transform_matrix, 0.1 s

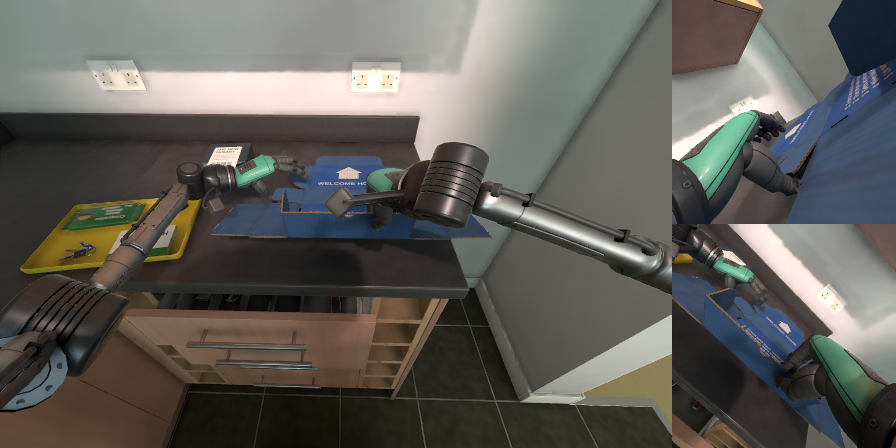R 458 -53 132, 19 3 -98, 96 22 19, 0, tips 16 39 124, 21 52 126, 5 50 124, -13 46 121, -27 49 109. L 663 140 47, 32 -58 -75, -37 65 -66, 80, tips 15 1 125, 21 -94 126, 4 -94 125, -13 -95 122, -27 -92 108. Base. Head 2 40. Camera 114 3 455, 72 3 -69, 4 -100 0
right matrix: -0.218 0.957 0.190 0.458 0.976 0.217 0.028 -0.053 -0.014 0.191 -0.981 0.132; gripper: 0.000; thumb: 0.016 0.039 0.124; index: 0.021 0.052 0.126; middle: 0.005 0.050 0.124; ring: -0.013 0.046 0.121; little: -0.027 0.049 0.109
left matrix: -0.872 -0.372 0.318 0.663 -0.489 0.650 -0.582 0.140 0.010 -0.663 -0.748 0.047; gripper: 0.080; thumb: 0.015 0.001 0.125; index: 0.021 -0.094 0.126; middle: 0.004 -0.094 0.125; ring: -0.013 -0.095 0.122; little: -0.027 -0.092 0.108
base: 0.000 0.000 0.000
head: 0.037 0.702

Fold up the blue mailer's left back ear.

right matrix: -0.217 0.936 0.276 0.447 0.976 0.215 0.036 -0.053 -0.025 0.278 -0.960 0.090; thumb: 0.018 0.072 0.106; index: 0.019 0.028 0.115; middle: 0.005 0.044 0.120; ring: -0.012 0.043 0.119; little: -0.028 0.049 0.109
left matrix: -0.872 -0.372 0.318 0.663 -0.489 0.649 -0.582 0.139 0.010 -0.664 -0.748 0.047; gripper: 0.081; thumb: 0.015 0.001 0.124; index: 0.021 -0.095 0.126; ring: -0.012 -0.094 0.122; little: -0.028 -0.095 0.107
head: 0.036 0.701
